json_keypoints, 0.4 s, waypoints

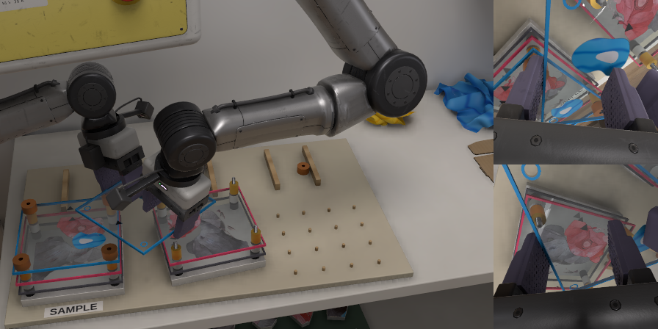R -2 -105 932, 23 14 -96, 83 49 27, 58. L 91 -51 931, -23 -13 -96, -83 -50 27, 57. Base. Camera -801 46 1628, 76 -26 -60, -33 -94 0
{"right": {"points": [-29.2, -121.6, 1047.6, -33.9, -123.8, 921.5, 30.4, -85.3, 942.5]}, "left": {"points": [119.2, -34.7, 1046.3, 59.4, -69.8, 941.1, 123.4, -31.4, 920.4]}, "base": [0.0, 0.0, 0.000]}

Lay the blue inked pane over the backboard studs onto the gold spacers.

{"right": {"points": [-41.7, -137.2, 1047.7, -45.5, -137.6, 921.8, 26.2, -121.3, 942.8]}, "left": {"points": [122.9, -100.5, 1047.1, 54.6, -115.8, 942.6, 125.7, -99.7, 921.3]}}
